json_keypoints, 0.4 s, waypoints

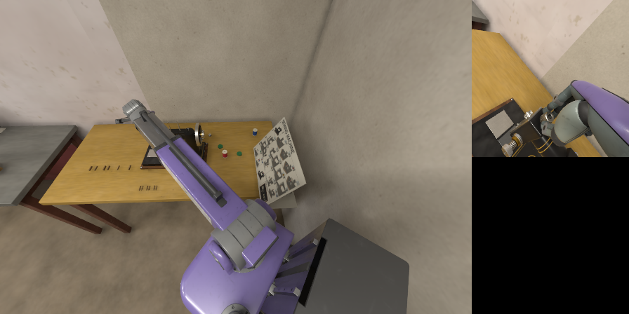R 769 -183 1049, 3 -2 -100, 80 -59 4, 10, tips 14 35 122, 23 60 122, 6 60 123, -8 29 64, -17 31 57. Base. Head -55 52. Camera -1 109 1669, 35 -50 -79, -82 -58 0
{"arm": {"points": [765.2, -179.9, 1169.2, 757.2, -174.0, 1048.7, 781.1, -191.6, 1049.9], "thumb": [14.3, 35.3, 121.5], "index": [23.5, 60.5, 122.5], "middle": [6.2, 59.6, 122.9], "ring": [-7.5, 28.8, 64.4], "little": [-16.7, 30.9, 56.7]}, "base": [0.0, 0.0, 0.000], "head": [-0.958, 0.908]}

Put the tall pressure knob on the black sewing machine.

{"arm": {"points": [772.1, -176.7, 1168.2, 770.9, -172.9, 1047.8, 770.7, -192.9, 1048.9], "thumb": [15.4, 47.4, 117.0], "index": [22.7, 56.4, 121.4], "middle": [5.7, 50.2, 118.9], "ring": [-7.8, 29.1, 63.0], "little": [-16.1, 30.8, 57.8]}, "base": [-0.1, 0.0, 0.000]}
